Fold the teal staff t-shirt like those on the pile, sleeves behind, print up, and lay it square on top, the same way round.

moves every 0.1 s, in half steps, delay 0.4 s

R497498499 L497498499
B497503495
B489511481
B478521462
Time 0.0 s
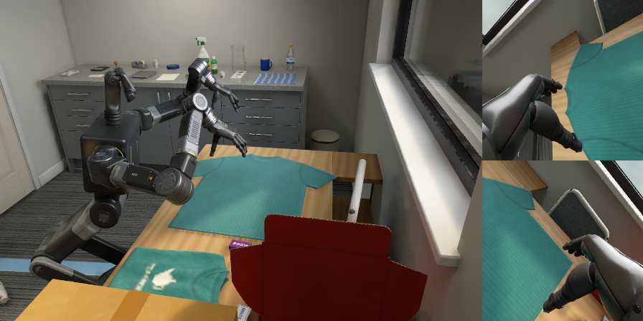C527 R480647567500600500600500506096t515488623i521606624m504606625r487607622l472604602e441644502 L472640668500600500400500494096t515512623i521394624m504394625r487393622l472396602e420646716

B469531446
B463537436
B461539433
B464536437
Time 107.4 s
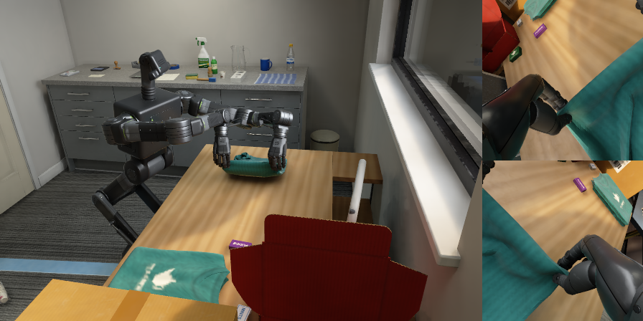C527 R474691633500599513505513401004t516532625i522551626m506551627r488547622l472549609e431628587 L528691624505599513533486594003t515468624i522450625m505449626r487453622l473451610e494661700

R497454499e488450508 L498454501e483450488
R497452499e490450507 L497452499e483448488
R496456500e490452507 L497456499e486450489
R497456499e492456506 L497456499e486450489
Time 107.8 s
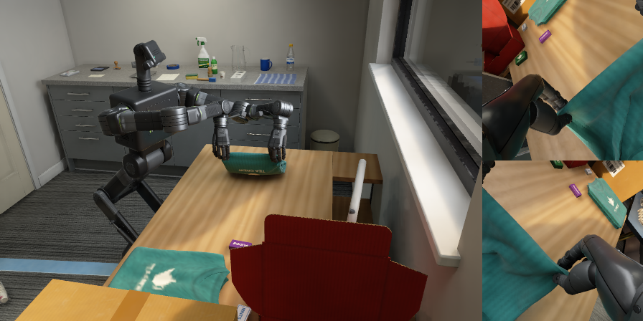C527 R474682633500599513505513401004t516532625i522551626m506551627r488547622l472549609e429618589 L528681624504599513533486594003t515468624i522451625m505449626r487453622l473451610e491651697

R497456499e492454506 L497456499e486450489
R498452501e492452506 L497452499e485448487
R497452499e492450506 L497452499e488446488
R497454499e494454505 L497454499e488448488
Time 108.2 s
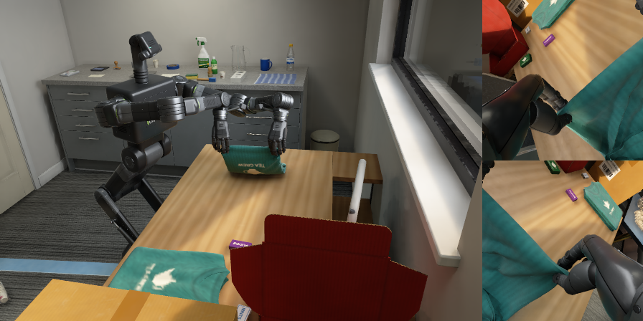C527 R474674633500599514505514401004t516532625i522551626m506551627r488547622l472549609e427611590 L528674624504599513533486594003t515468624i522451625m505449626r487453622l473451610e488644695

R497456499e494454505 L497456499e488450488
R496454500e495452504 L497454499e488450488
R497452499e495450504 L498452501e490448487
R497456499e497452503 L497456499e490448487
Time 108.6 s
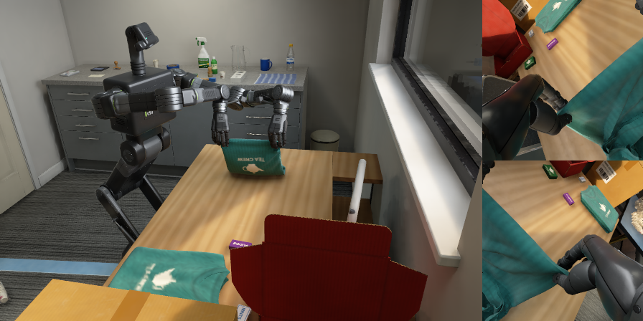C527 R474665633500599514505513401004t516532625i522551626m506551627r488547622l472549609e426599591 L528665624504599513533486594003t515468624i522451625m505449626r487453622l473451610e486632693

R497464499e499458503 L496466500e491456489
R496478500e499472503 L496478500e493474490
hold
hold
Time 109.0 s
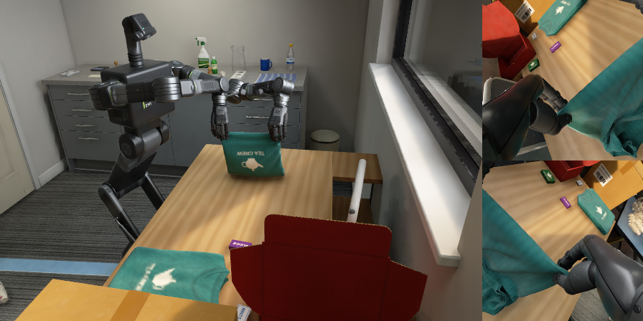C527 R474657633500599514505514401004t516532625i522551626m506551627r488547622l472549609e425590592 L528657624504599513533486594003t515468624i522451625m505449626r487453622l473451610e484623691

R497494499
L497492499500500500500
hold
hold
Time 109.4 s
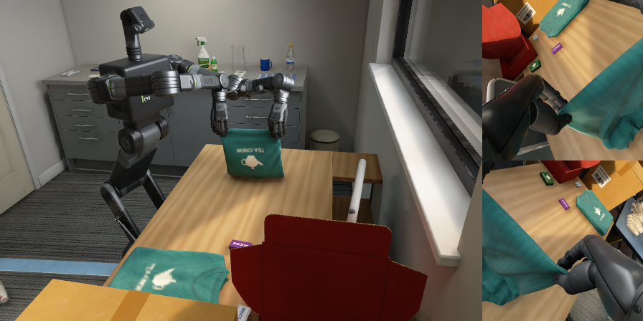C527 R474655633500599514505514401004t516532625i522551626m506551627r488547622l472549609e425587592 L528655624504599513533486593003t515468624i522451625m505449626r487453622l473451610e483620691

hold
hold
hold
hold
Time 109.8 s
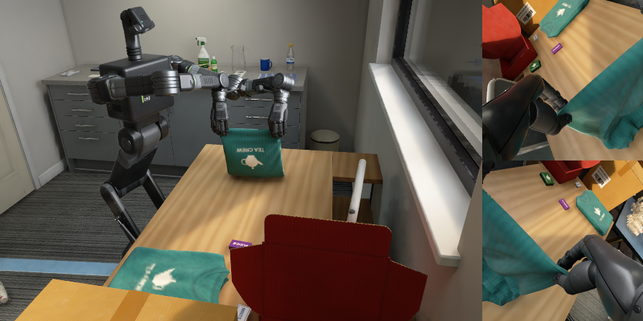C527 R474654633500599514505514401004t516532625i522551626m506551627r488547622l472549609e425586592 L528654624504599513533486593003t515468624i522451625m505449627r487453622l473451610e483620690

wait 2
R497494499 L496494500
R497490499e501510497 L494490501
R499486498e499514494 L495486503
R497486497500498500500e498514492 L496484502498498501500
R497484497e497504495 L498482501
R497484497e498500496 L497480499
R497482495498498501500 L498482501499498498500
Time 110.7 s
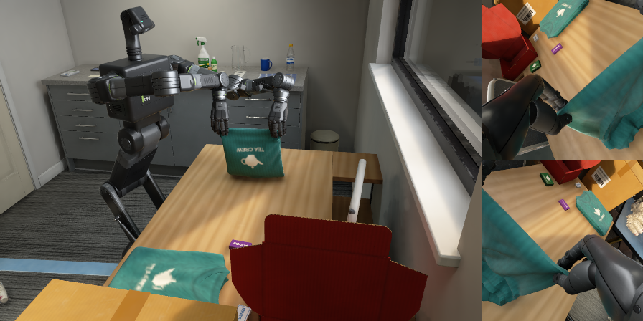C527 R474653633500599514505514401004t516532625i522551626m506551627r488547622l472549609e425588592 L528653624504599513533486593003t515468624i522451625m505449627r487453622l473451610e483619691

R497482493498496501500 L498480501499496498500
R497480493500494500500 L498482501500494500500
R496480491500494500500 L498480501500494500500
R498478490500494500500 L498480501498494501500
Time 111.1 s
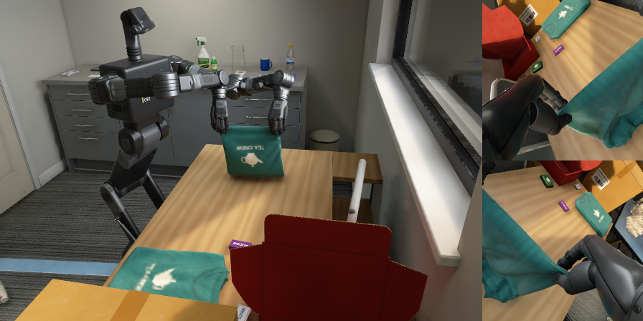C527 R474651632499599513506513401004t516532625i522551626m506551627r488547622l472549609e424588591 L528650624504599512532487594003t515468624i522451625m505449627r487453622l473451610e483619691

R497480488498494501500e496476500 L498478501498494501500
R499480487497494499500e493470499 L498478501498494501500
R499480487497494499500e490466498 L498478501499494498500
R498478486497492499500 L498480501497492499500
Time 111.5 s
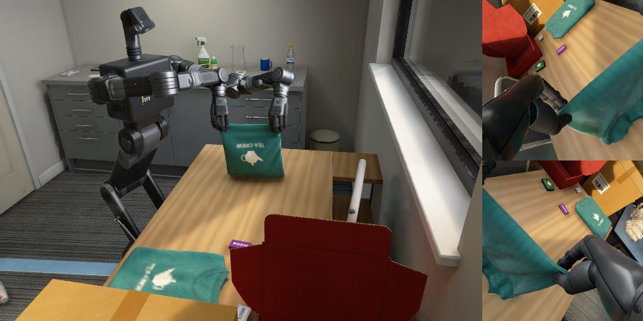C527 R474647631499599512510513401004t516532625i522551626m506551627r488547622l472549609e423586590 L528647624503599512528488595003t515468624i522451625m505449627r487453622l473451610e483618692

R498478486498492501500 L500478500497492499500
R499478483498492501500 L500478500498490501500
R499478483498490501500 L500478500498490501500
R500478480497490499500 L500478500497490499500
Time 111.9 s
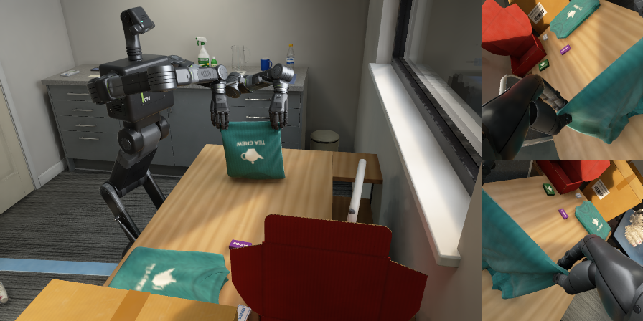C527 R475644629498599511514511402004t516533625i522551626m506551627r488547622l472549609e422580589 L528644624503599511524489596003t515468624i522451625m505449627r487453622l473451610e484618692

R500478480497490499500 L500476500496490500500
R500478476496488500500 L501476502496488500500
R501478473496486500500 L501476502496486500500
R504478470495486498500 L502478499495484498500
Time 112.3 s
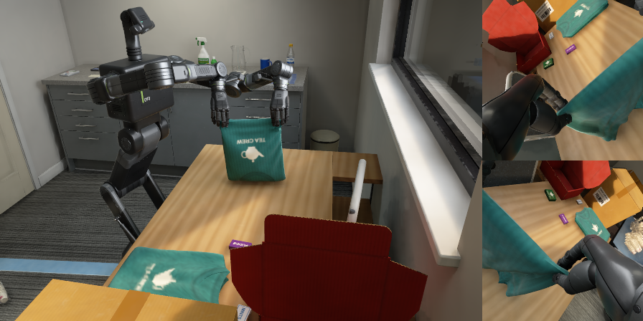C527 R475640625497600509520509402004t517533625i522551626m506551627r488547622l472549609e420578587 L529640624502600509518491598003t514468624i522451625m505449627r487453622l473451610e484617693

R506478466495484498500 L504478498495482498500
R508476461493484499500 L503478497493480499500
R509476458493482499500 L503476497493480499500
R510478456493482499500 L503478497493478499500
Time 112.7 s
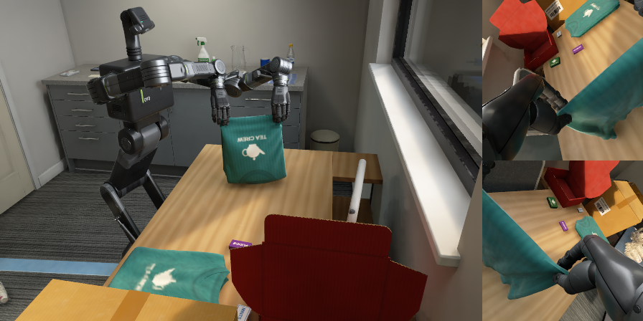C527 R476637620497600506528507404004t517533625i522552626m506551627r488547622l472549609e417575584 L530636625501600506510494599003t514468624i522451625m505449627r487453622l473451610e485618695

R512480455492480497500 L505478497493476499500
R513480452492480497500 L503480497493476499500
R515478451494480496500 L503480497492476497500
R515480451494480496500 L502480495494476496500
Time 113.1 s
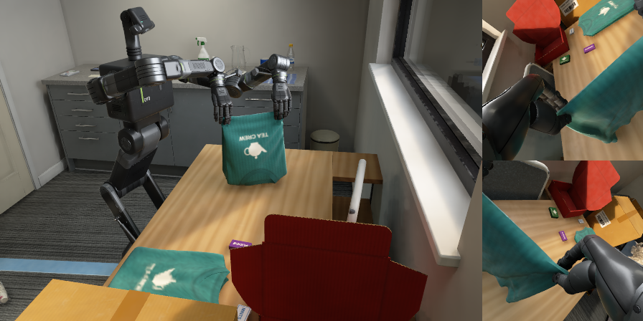C527 R478633613497600501539502408004t517533625i522552626m506551627r488547622l472549609e414573581 L531633624502600502496498600003t514468624i522451625m505449627r487453622l473451610e485619697

R518482452494480496500m499485492 L502482495494476496500
R518484454494480496500 L499482494495476498500
R520486453494480496500 L500484496495476498500
R519488456496480495500t503543478i497474487m501484492 L500486496495476498500r500501499
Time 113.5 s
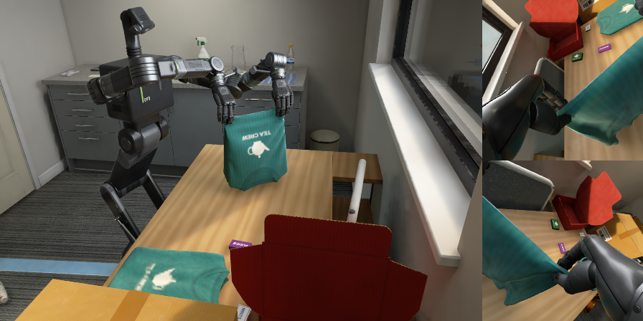C527 R482629604499600497551497414003t518533625i522552626m506551627r488547622l472549609e409571576 L532630623503600497480503598003t513468624i522451625m505449627r487452622l473451610e485621699

R522488457496480495500 L501488493497478497500
R522488457496480495500i497474487 L500488491496478495500
R522488457497480497500i497473487 L500488491496478495500
R524488456497482497500m503486492 L498488492497478497500
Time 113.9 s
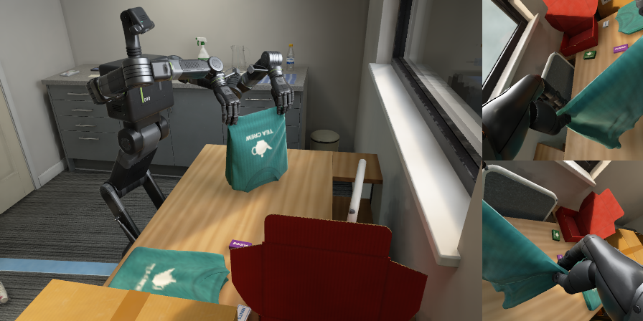C527 R486627595502600493562493421003t518534625i521552626m504551627r488547622l472549609e406571571 L533627622505600494465507594003t513468624i522451625m505449627r487452622l473451610e485622699

R525488458497482495500t503543477 L498488492497478497500
R527488459497480495500 L498488490497478497500
R525490460497480495500 L499490489497478497500
R528488461498480496500 L499490489498478496500
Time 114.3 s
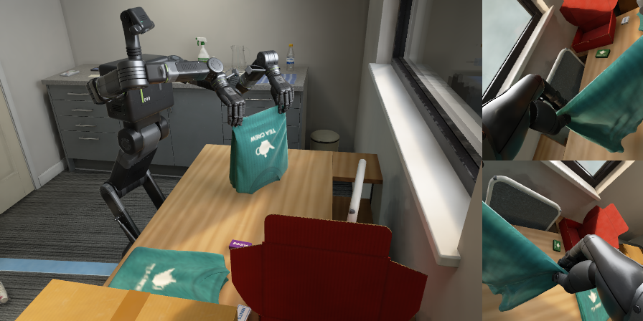C527 R491625587505599491571490430002t518533625i521552626m503549627r488547622l472549609e402573568 L534625620508599493453510587003t513467624i522451625m505449627r487452622l473451610e485623699

R528490461498482496500 L500488491498478496500
R529490462498482496500 L499490489498478496500
R529492462497482495500 L499490489497478497500
R530490464497482495500 L499492487497480497500
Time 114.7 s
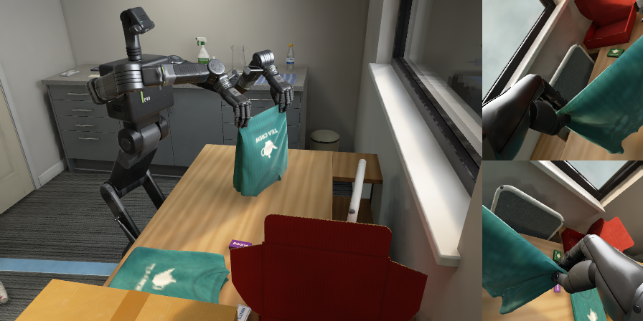C527 R497624579509599490579487440002t519533625i522552626m504550627r488547622l472549609e400575565 L534624618511599492441513579003t512467624i522451625m505449627r487452622l473451610e484623697

R528492465497482495500 L499490487498480496500
R529492467498484496500 L499492487498480496500
R528494470498484496500 L499492487498480496500
R529494471500484496500 L499494487498482496500
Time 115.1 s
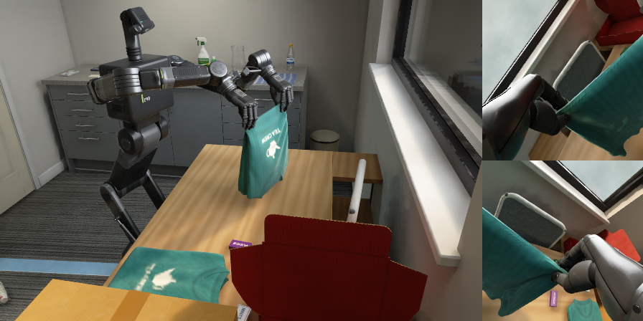C527 R503623572512599490585485450002t520533625i522552626m504549627r488547622l472549609e400577564 L535622615514599492430515570003t512467624i522451625m505448627r487452622l473451610e483623694

R527496472500484496500 L499494489498482496500
R527494472498486496500 L499494487499482498500
R528494474498486496500 L497494488499482498500
R525496478499486498500 L497496488499484498500
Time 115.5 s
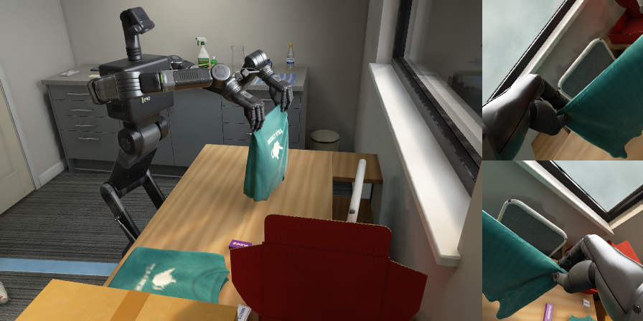C527 R509622565515598491590483460002t520534625i522552626m504549627r488547622l472549609e402580564 L535622613517598493422517561003t512467624i522451625m505448627r487452622l473451610e482622691

R523496478501486497500 L498498490499486498500
R522494481501488497500 L499496489499486498500
R521496479499488498500 L499496489499486498500
R521496484499490498500 L499496489499488498500
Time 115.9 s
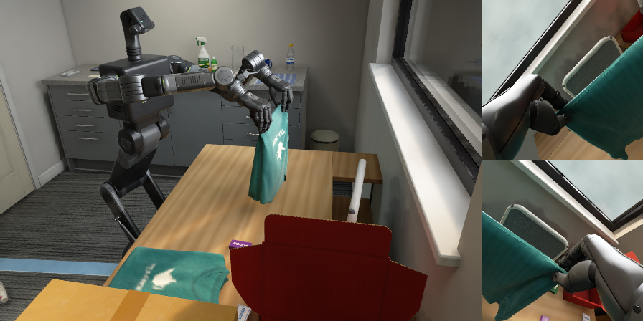C527 R514621561517598492593481467002t520534625i522552626m505549627r488547622l472549609e404583565 L535621610518598494417519552003t512467624i522451625m505448627r487452622l473451610e481621688

R516498486499492498500 L498496492499490498500
R510496493499494498500 Lt509459479
R501496497
hold
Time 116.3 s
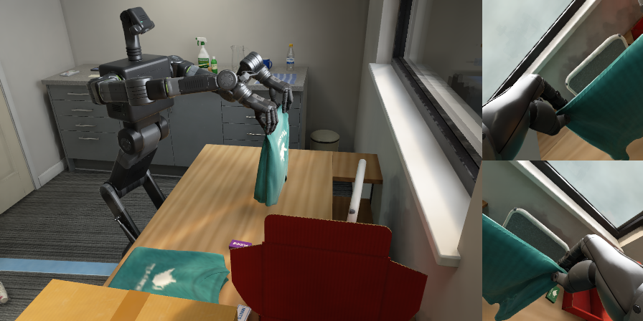C527 R520621556518598494595481476002t520534625i522552626m505549627r488547622l472549609e409586569 L535621608520598496412520544003t511467624i522451625m505448627r487452622l473451610e480619684

hold
hold
hold
hold
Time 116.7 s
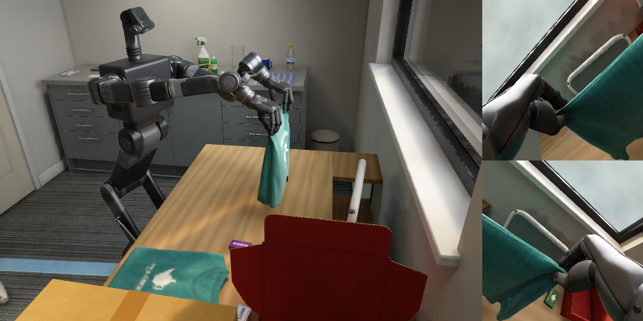C527 R521621555519598495596480479002t521534625i522552626m505549627r488547622l472549609e411587571 L535621607520598496411520542003t511467624i522451625m505448627r487452622l473451610e479619683

R497496503 L500498504
hold
hold
hold
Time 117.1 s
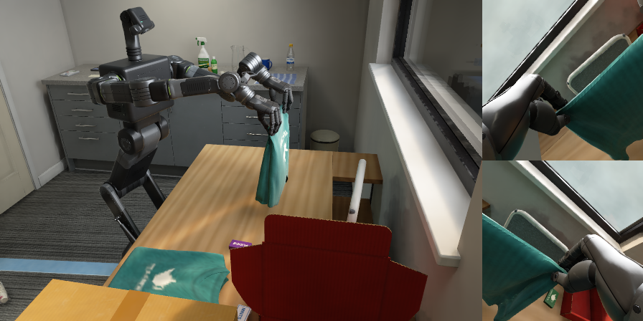C527 R521621555519598494596480479002t521534625i522552626m505549627r488547622l472549609e411587571 L535621607520598496411520542003t511467624i522451625m505448627r487452622l473451610e479619683

hold
hold
hold
hold
